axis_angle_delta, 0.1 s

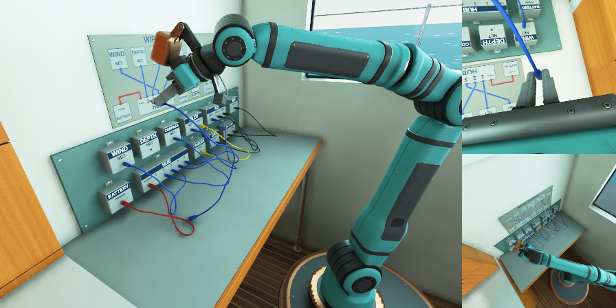R 558 279 398, 79 26 -56, -30 95 1, 12. Camera 107 696 531, 47 -76 -44, -86 -51 -4

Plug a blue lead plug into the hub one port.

position: 2.6 -2.7 -8.5; rotation: -0.14 0.43 -0.89 14.6; gripper: 0.0
